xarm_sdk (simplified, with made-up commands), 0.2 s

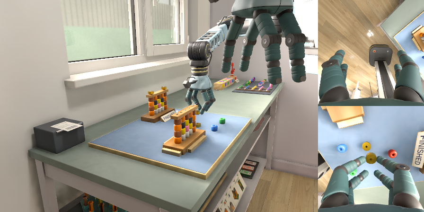R 329 -319 77, -4 -2 -100, 55 -83 0, 21, tips 19 -18 131, 19 19 131, -19 14 129, -19 -14 130. L 446 185 289, 0 0 -100, 0 -100 0, 112, tips 19 66 131, 19 -66 131, -19 -66 131, -19 66 131. Base. Camera 684 526 337, -21 -94 -26, -97 23 -4
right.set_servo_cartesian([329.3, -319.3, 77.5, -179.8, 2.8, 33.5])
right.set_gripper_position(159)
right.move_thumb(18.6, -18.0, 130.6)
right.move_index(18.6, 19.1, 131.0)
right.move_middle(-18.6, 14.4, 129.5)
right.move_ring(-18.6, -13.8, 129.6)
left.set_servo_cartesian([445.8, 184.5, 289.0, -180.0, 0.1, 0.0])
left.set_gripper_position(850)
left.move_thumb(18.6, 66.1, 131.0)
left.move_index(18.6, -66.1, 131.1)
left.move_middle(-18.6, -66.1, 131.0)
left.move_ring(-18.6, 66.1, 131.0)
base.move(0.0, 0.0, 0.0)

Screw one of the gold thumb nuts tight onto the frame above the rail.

right.set_servo_cartesian([349.9, -299.5, 106.4, -179.9, 0.9, 56.3])
right.set_gripper_position(43)
right.move_thumb(18.6, -13.1, 129.6)
right.move_index(18.6, 10.5, 128.5)
right.move_middle(-18.6, 11.5, 128.6)
right.move_ring(-18.6, -10.8, 128.6)
left.set_servo_cartesian([445.9, 184.6, 289.0, -180.0, 0.1, 0.0])
